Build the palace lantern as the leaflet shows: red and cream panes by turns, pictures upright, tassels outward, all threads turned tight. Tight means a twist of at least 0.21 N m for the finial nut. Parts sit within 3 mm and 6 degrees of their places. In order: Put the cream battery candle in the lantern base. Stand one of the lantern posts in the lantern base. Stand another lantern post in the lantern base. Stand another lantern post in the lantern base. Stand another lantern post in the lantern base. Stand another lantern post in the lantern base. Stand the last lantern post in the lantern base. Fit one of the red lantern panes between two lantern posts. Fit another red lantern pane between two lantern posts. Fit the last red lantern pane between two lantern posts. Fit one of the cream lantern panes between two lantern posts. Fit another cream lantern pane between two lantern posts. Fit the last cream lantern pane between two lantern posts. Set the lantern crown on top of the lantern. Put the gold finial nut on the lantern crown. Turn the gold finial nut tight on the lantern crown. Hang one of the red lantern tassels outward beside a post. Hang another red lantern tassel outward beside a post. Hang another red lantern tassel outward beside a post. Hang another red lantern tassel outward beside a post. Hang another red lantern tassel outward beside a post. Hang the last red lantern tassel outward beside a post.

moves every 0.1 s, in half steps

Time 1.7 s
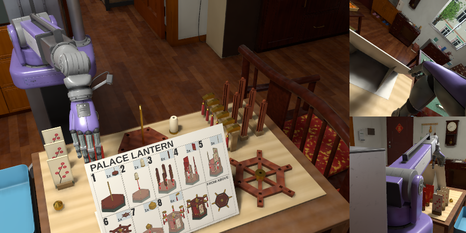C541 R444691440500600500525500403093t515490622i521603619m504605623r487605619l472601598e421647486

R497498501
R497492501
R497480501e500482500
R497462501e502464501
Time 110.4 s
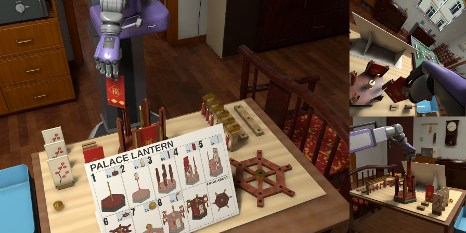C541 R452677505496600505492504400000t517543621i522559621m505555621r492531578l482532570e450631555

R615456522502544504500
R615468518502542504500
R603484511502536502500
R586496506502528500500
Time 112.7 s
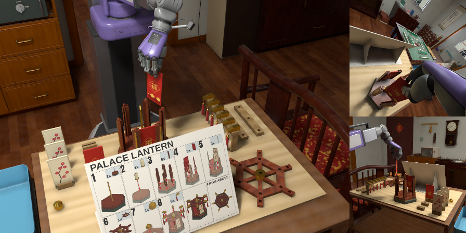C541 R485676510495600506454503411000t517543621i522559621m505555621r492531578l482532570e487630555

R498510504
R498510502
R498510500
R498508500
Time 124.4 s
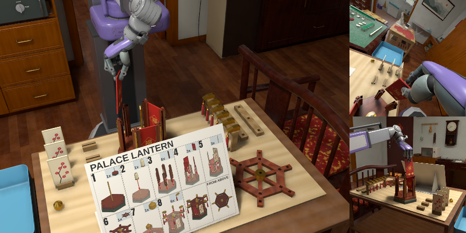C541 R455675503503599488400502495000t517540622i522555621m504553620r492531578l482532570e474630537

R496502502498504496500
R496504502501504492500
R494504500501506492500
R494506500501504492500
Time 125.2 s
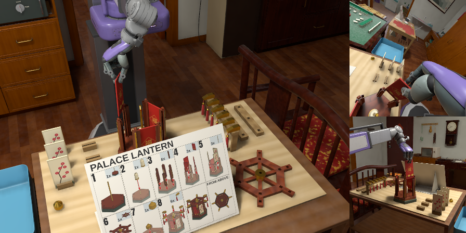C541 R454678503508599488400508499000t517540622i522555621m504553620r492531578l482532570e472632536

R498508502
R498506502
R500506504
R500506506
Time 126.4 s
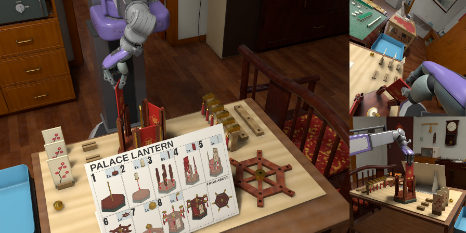C541 R454683501509599495400509499000t517540622i522555621m504553620r492531578l482532570e471635531

R499506492506500498500
R498504496
hold
hold
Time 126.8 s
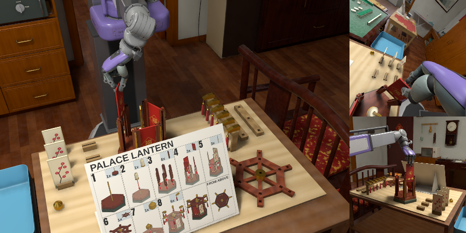C541 R454684500510599498400510500000t517540622i522555621m504553620r492531578l482532570e471636529

hold
R498518502
R498542502
R498562502
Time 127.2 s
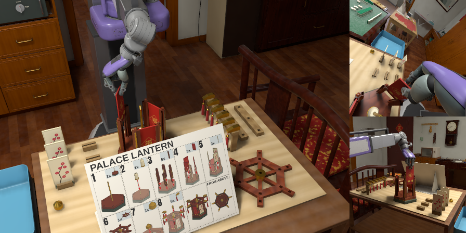C541 R454689500510599498400510500000t517540622i522555621m504553620r492531578l482532570e471639529

R498568500
R498574502
R498574502
R498570502
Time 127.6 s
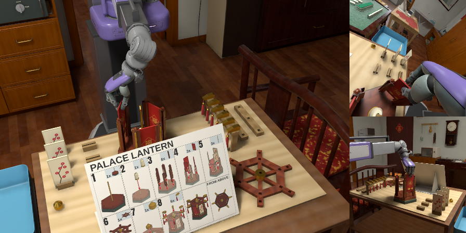C541 R454706500510599498400510500000t517540622i522555621m504553620r492531578l482532570e471652529

R500562502
R500546502
R500530502
R498514502
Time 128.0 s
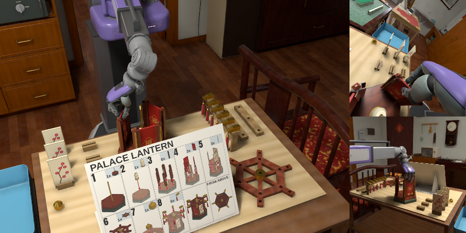C541 R454715500510599498400510500000t517540622i522555621m504553620r492531578l482532570e471661529

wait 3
Rt499502499i500497499m500497499
R500498500t500501500i500499500m500500499
Rt500499500i500501500m500501500
hold
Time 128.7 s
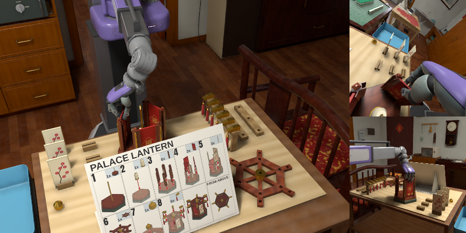C541 R454715500510599498400510500001t517538623i522556621m504554620r492531578l482532570e471661529

R498498502500500502500t500500499i500502500m500501500
R498494502t500499499m500502500
R498480502500500500500t500495500i500506501m500505501
R498462502t499490500i500509501m500511502
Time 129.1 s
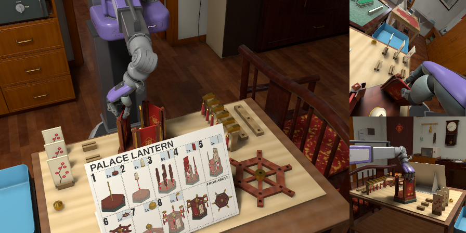C541 R454713500509600498400509500005t516537622i522558622m504556620r492531578l482532570e471660529

R498450502i501509501m501510502
R494448500500494500500i501505501
R476462498500478500500t499498500m502502501
R452480497500456502500i501500500m501501501
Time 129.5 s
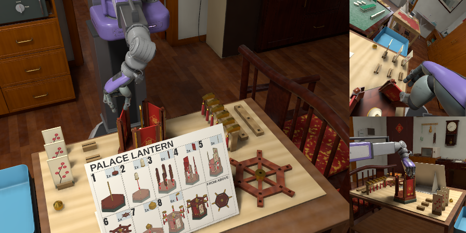C541 R452704499510600498401509493023t515528622i523567623m505566622r492531578l482532570e469653530

R428494493500432502500
R411504490500414502500
R401510489498404504500
R400512491498404504500
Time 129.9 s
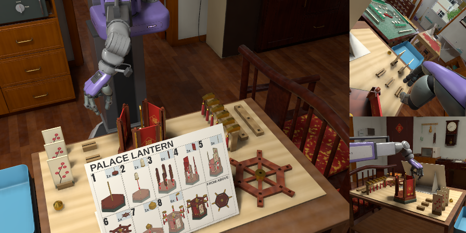C541 R438704498508600504414509449023t515528622i524566623m506566623r492531578l482532570e450653540

R400516491496402504500
R400518491496404502500
R400520491496404502500
R400522491496404500500
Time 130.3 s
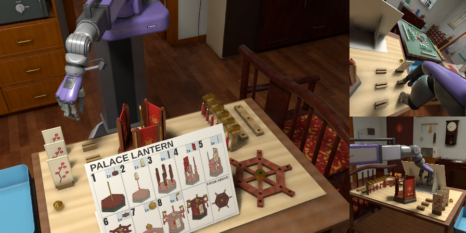C541 R416708495502600507474507404023t515528622i524566623m506566623r492531578l482532570e422657545

R401524489494404500500
R406526491494410500500
R420530492496424500500
R440530494498442498500
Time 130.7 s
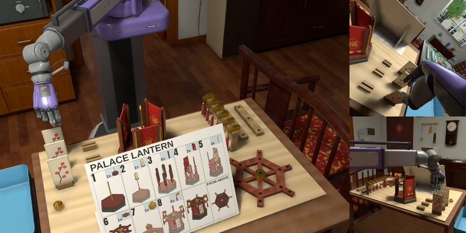C541 R397714493498600504536504407023t515528622i524566623m506566623r492531578l482532570e393662540

R464538495498466498500
R486544499500486500500
R498542502
R500534502500500500500
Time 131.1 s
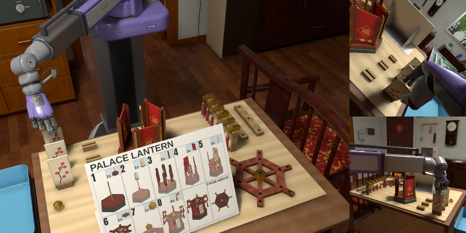C541 R392721493498600503550504414023t515528622i524566623m506566623r492531578l482532570e386669536

R500518502
hold
hold
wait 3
R502498500
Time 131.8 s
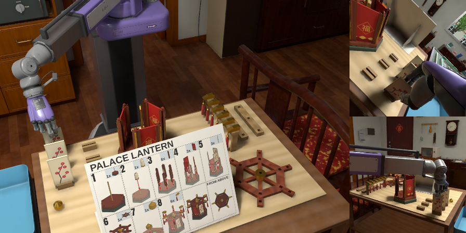C541 R392725493499600503550503413023t515528622i524566623m506566623r492531578l482532570e386671536

hold
hold
hold
Rt501510500i498497500m498496501
Ri498492498m498495499
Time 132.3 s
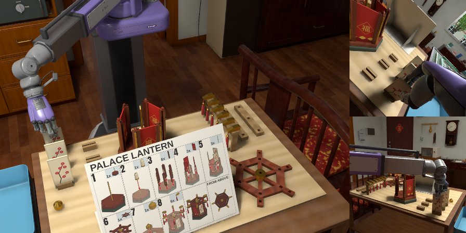C541 R393725493499600503550503413018t515532622i523565623m505565624r492531578l482532570e386671536

Rt501510499m498494498
Rt501509498i499492498m500493497
Ri499493498m500494498
Rm500495499
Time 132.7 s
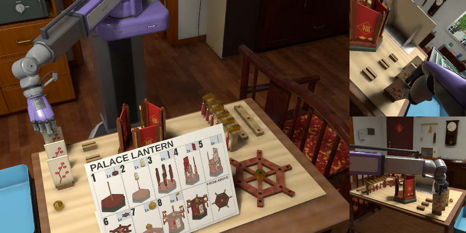C541 R393725493499600503550503413002t516540621i521557621m504557621r492531578l482532570e386671536

Rt501507499i499493498m500495499
Rt501510497m500495499
Rt501513496m501495498
Rt501514494m501494497
Rm501493496
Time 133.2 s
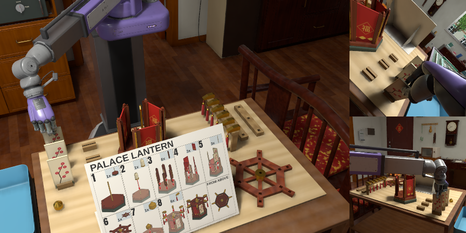C541 R393725493499600503550503413000t516542622i521557621m504555621r492531578l482532570e386671536

hold
R502498502
R502488502
R500478502
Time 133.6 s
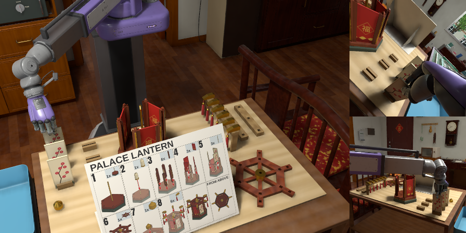C541 R393725493499600503550503413000t516542622i521557621m505554621r492531578l482532570e386671536

R500470500
R500468500
R504462502500502500500
R508454503500506500500
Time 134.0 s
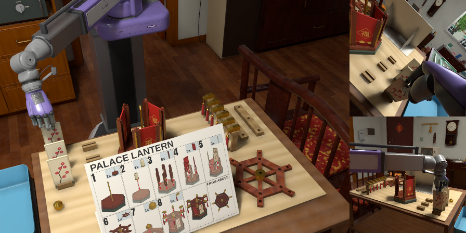C541 R393719493498600503550503413000t517542622i521557621m505554620r492531578l482532570e386665537

R526434502500514500500
R544416503500526498500
R562402504500538498500
R576394505500546496500
